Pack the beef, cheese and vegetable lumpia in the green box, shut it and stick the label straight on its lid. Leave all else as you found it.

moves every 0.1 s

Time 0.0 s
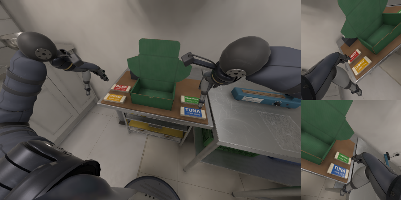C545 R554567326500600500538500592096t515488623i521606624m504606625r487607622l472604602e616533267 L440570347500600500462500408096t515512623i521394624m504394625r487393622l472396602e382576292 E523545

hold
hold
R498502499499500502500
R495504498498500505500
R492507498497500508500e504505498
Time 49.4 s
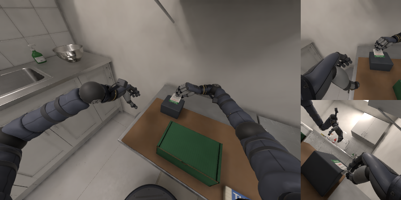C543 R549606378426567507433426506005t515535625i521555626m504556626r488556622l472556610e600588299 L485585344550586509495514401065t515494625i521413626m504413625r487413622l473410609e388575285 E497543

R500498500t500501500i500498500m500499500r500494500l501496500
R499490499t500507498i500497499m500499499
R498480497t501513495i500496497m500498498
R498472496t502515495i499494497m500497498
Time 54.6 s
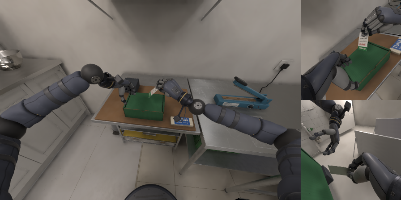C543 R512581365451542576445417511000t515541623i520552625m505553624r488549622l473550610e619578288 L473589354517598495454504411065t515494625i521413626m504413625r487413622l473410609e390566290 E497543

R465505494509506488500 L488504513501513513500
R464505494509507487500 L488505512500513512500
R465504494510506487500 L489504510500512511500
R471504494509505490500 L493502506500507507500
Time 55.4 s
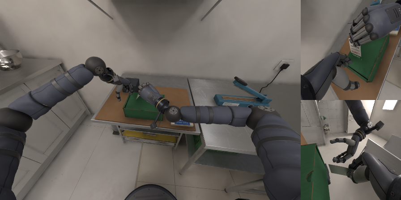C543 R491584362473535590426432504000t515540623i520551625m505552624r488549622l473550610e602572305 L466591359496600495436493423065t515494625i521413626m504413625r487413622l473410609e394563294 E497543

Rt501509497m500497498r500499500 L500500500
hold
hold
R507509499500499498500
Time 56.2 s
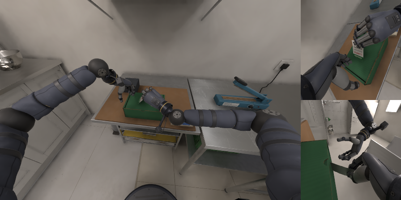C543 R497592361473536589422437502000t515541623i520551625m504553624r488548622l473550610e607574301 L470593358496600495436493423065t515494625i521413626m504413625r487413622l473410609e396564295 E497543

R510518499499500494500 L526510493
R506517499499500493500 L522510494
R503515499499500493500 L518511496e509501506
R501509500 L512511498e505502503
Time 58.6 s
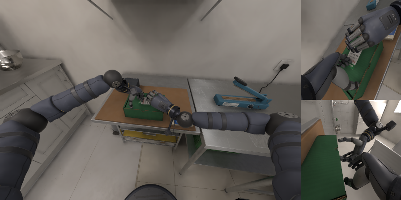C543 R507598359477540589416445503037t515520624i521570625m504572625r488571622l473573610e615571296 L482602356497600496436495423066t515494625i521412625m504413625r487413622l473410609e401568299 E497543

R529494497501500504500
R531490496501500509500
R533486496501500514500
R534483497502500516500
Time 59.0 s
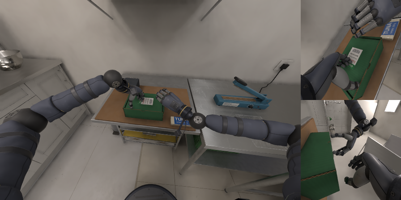C543 R521593358472536589424435502035t515521625i521572626m504572625r488572622l473574610e625572284 L482602356497600496436495423066t515494625i521412625m504413625r487413622l473410609e401568299 E497543

R532483497502500516500 Li500501500
R526485497502500514500
R519489498502500511500 Lm500497502
R511494500
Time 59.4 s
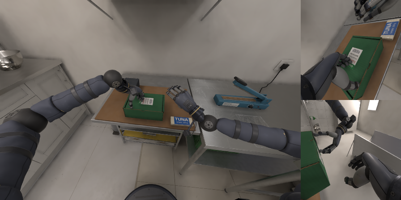C543 R532586356466527590438421500035t515522625i521572626m504572625r488572622l473574610e630572274 L482602356497600496436495423066t515494625i521413625m504413625r487413622l473410609e401568299 E497543

hold
Lm500496501
hold
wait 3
R500501502
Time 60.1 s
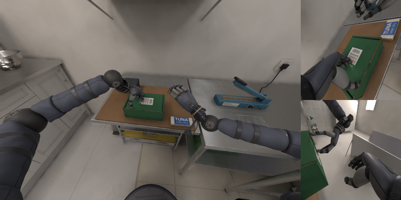C543 R533586356466526590439421500035t515522625i521572626m504572625r488572622l473574610e631571273 L482602356496600497436495423065t515494625i521413625m504413625r487413622l473410609e401568299 E497543

hold
hold
hold
L500499503
L504494505
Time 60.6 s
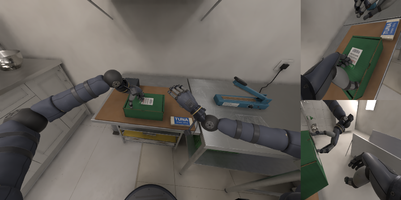C543 R533586356466526590439421500035t515522625i521572626m504572625r488572622l473574610e631572273 L482601356496600496436494423066t515494625i521413625m504412626r487413622l473410609e401568299 E497543

L519494503
L531498498m500502499
L524505496m500503499
L509510498
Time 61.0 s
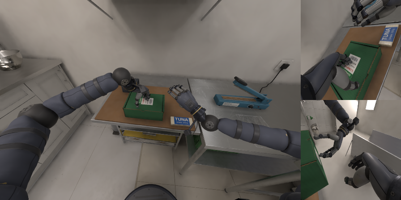C543 R533586356466526590439420500035t515522625i521572626m504572625r488572622l473574610e630571273 L491601356496600495436493423066t515494625i521413625m504412626r487413622l473410609e408567303 E497543

L500508500
hold
L500500499
L502494499i499500500m500501501
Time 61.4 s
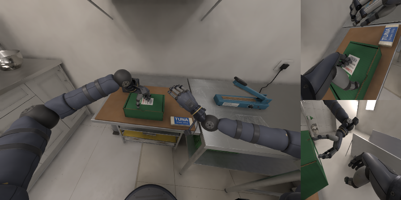C543 R533586356466526590439421500035t515522625i521572626m504572625r488572622l473574610e631571273 L492602356496600496436494423066t515494625i521413625m504412625r487413622l473410609e408568303 E497543

L510494499
L515497498
L512505498
L505510499
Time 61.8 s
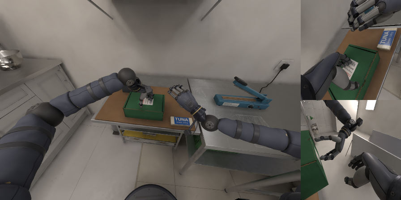C543 R533586356466526590439421500035t515522625i521572626m504572625r488572622l473574610e631571273 L496601355496600495436493423065t515494625i521413625m504414626r487413622l473410609e412568305 E497543

L500509500
hold
Li501500500m500498500
hold
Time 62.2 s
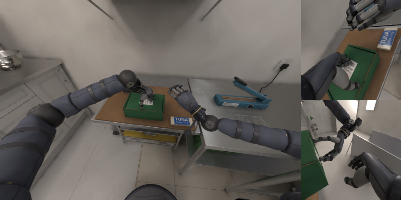C543 R533586356466526590439421500035t515522625i521572626m504572625r488572622l473574610e631571273 L497602356496600496436495423065t515494625i521413625m504414625r487413622l473410609e412569305 E497543

L499503500
L499492499m500497501
L496478500e500484503
L483469503m500499500
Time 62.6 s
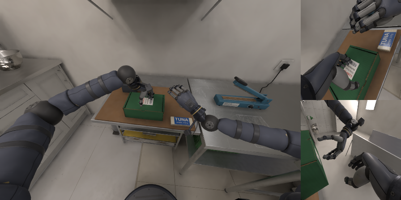C543 R533586356466526590439421500035t515522625i521572626m504572625r488572622l473574610e631572273 L496596355496600495436494423066t515494625i521413625m504412626r487413622l473410609e412566305 E497543

L468470504m500501500
L457475505
L453479506
L453482507
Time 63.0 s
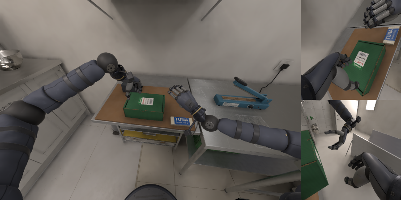C543 R533586356466526590439421500035t515522625i521572626m504572625r488572622l473574610e631572273 L477586358496600495436494423066t515494625i521413625m504413625r487413622l473410609e402561300 E497543

L454482507
L454482506
L456483506
L467487505e486491489
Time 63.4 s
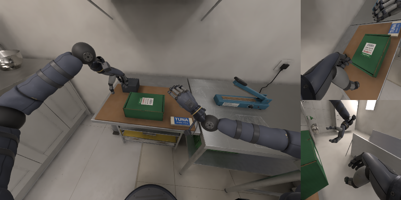C543 R533586356466526590439421500035t515522625i521572626m504572625r488572622l473574610e631572273 L458578361496600495436494423066t515494625i521413625m504413625r487413622l473410609e393558294 E497543

L479492503
L489495501
L495497501
hold
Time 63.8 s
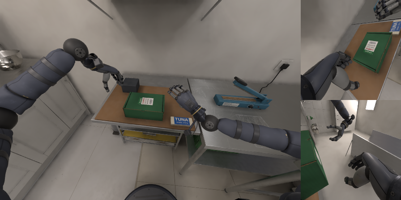C543 R533586356466526590439421500035t515522625i521572626m504572625r488572622l473574610e631572273 L454576361496600495436493423066t515494625i521413625m504413625r487413622l473410609e390556292 E497543

L499500500
hold
hold
hold
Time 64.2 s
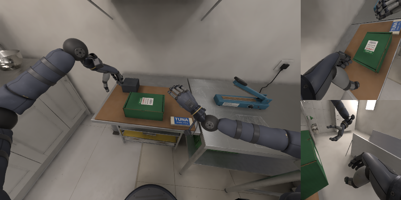C543 R533586356466526590439421500035t515522625i521572626m504572625r488572622l473574610e631572273 L454576361496600495436493423066t515494625i521413625m504413625r487413622l473410609e390556292 E497543

hold
hold
hold
hold
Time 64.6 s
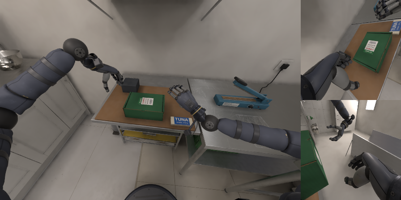C543 R533586356466526590439421500035t515522625i521572626m504572625r488572622l473574610e631572273 L454576361496600495436493423066t515494625i521413625m504413625r487413622l473410609e390556292 E497543

done
